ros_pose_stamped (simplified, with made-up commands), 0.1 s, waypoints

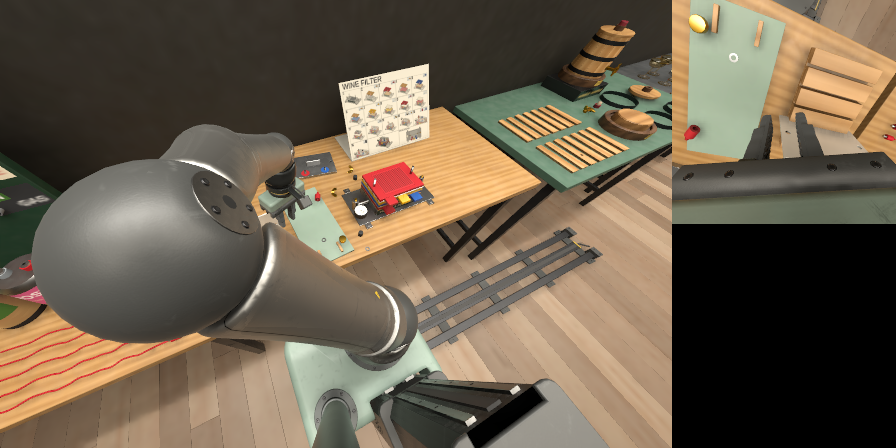R 389 97 155, 0 8 -100, -43 90 8, 26. Base. Camera -3 121 676, 51 -23 -83, -41 -91 0
pose: {position: {x: 0.3889, y: 0.0974, z: 0.1555}, orientation: {x: -0.223, y: 0.974, z: 0.041, w: 0.009}}
gripper: {position: 0.0264}
base: {forward: 0.0000, left: 0.0000, turn_left: 0.000}

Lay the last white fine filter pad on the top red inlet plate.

pose: {position: {x: 0.4065, y: 0.1595, z: 0.1758}, orientation: {x: -0.448, y: 0.888, z: 0.089, w: 0.042}}
base: {forward: -0.0001, left: 0.0006, turn_left: 0.000}
